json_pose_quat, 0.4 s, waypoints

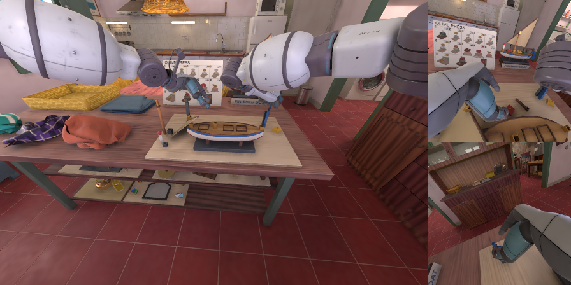R 943 -213 150, 63 -36 -69, -54 -84 -5, 23, tips 21 28 153, 22 88 155, 9 54 93. L 862 81 178, 6 -67 -74, -100 -9 0, 31, tips 22 -22 153, 22 -93 154, 8 -54 93. Base. Camera 268 6 411, 79 6 -61, 7 -100 0
{"right": {"position": [0.943, -0.213, 0.150], "rotation": [0.090, 0.878, -0.270, 0.385], "gripper": 0.023, "thumb": [0.021, 0.028, 0.153], "index": [0.022, 0.088, 0.155], "middle": [0.009, 0.054, 0.093]}, "left": {"position": [0.862, 0.081, 0.178], "rotation": [0.242, 0.689, -0.630, 0.265], "gripper": 0.031, "thumb": [0.022, -0.022, 0.153], "index": [0.022, -0.093, 0.154], "middle": [0.008, -0.054, 0.093]}, "base": [0.000, 0.000, 0.000]}

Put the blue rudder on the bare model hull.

{"right": {"position": [0.947, -0.214, 0.147], "gripper": 0.024, "index": [0.022, 0.087, 0.155], "middle": [0.009, 0.054, 0.094]}, "left": {"position": [0.863, 0.082, 0.178], "rotation": [0.242, 0.689, -0.629, 0.266], "thumb": [0.022, -0.023, 0.153]}}
